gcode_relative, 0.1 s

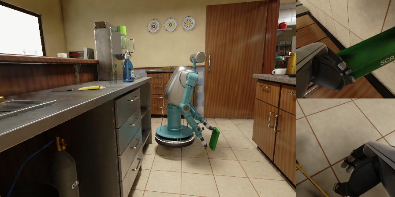R 317 -179 159, 10 58 -80, 48 -74 -48, 36, tips 15 22 124, 21 72 125, 4 72 125. L 445 -41 301, 85 24 -46, -14 96 24, 0, tips 16 -40 124, 20 -52 125, 5 -52 124. Base. Camera 22 -2012 1026, -16 97 -18, 99 16 -4

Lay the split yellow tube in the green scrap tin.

T1 G91 G1 X-0.4 Y-0.2 Z-0.3 A-0.1 B0.0 C-0.2 S35.7
T2 G91 G1 X0.3 Y-2.4 Z1.9 A0.1 B0.2 C-0.1 S0.0
